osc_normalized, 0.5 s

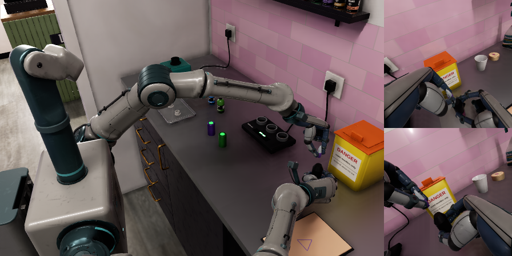R 725 37 80, 37 83 -42, 91 -41 0, 26, tips 15 25 122, 24 66 123, 6 65 122, -8 29 64, -17 31 57. L 722 53 162, 5 -34 -94, -99 -14 0, 0, tips 17 -37 122, 17 -61 122, 7 -33 70, -8 -29 64, -17 -31 56. Camera 218 -593 798, 16 80 -58, 97 -23 -6

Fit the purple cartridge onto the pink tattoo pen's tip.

[0.000, 0.000, 0.000, 0.000, 0.000, 0.000, 0.76, -0.001, -0.007, 0.006, 0.001, 0.006, 0.000, 0.002, 0.006, 0.006, 0.000, 0.000, 0.000, 0.000, 0.000, 0.000, 0.005, -0.040, -0.169, -0.001, 0.001, 0.014, 0.99, -0.006, 0.006, 0.006, -0.006, 0.005, 0.000, 0.000, 0.000, 0.000, 0.000, 0.000, 0.000, 0.000, 0.000, 0.000]
